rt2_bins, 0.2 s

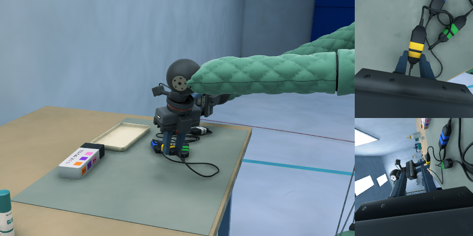R 738 568 120, 19 98 0, 0 0 -100, 36. L 712 800 64, 20 -17 -97, -64 -77 0, 27. Camera 369 1745 458, 32 -90 -29, -94 -34 2

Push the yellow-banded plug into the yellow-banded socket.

0 128 128 127 128 128 128 172 129 144 110 129 127 124 252
